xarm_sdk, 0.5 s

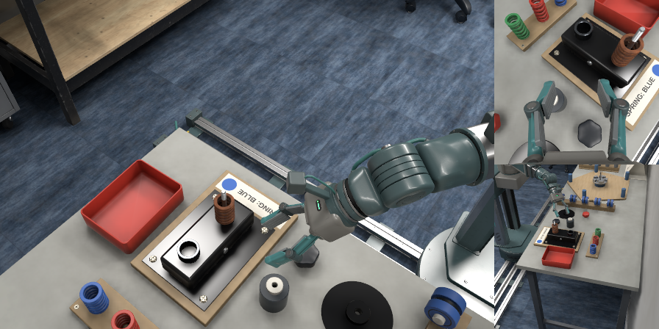R 579 -414 115, 49 -54 -68, -74 -67 -1, 58. Camera 902 -216 782, -49 -38 -78, -61 79 0
arm.set_servo_cartesian([579.3, -414.5, 114.9, -179.5, -47.1, -48.3])
arm.set_gripper_position(509)

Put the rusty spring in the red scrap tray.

arm.set_servo_cartesian([551.6, -500.9, 147.3, -180.0, -44.1, -55.2])
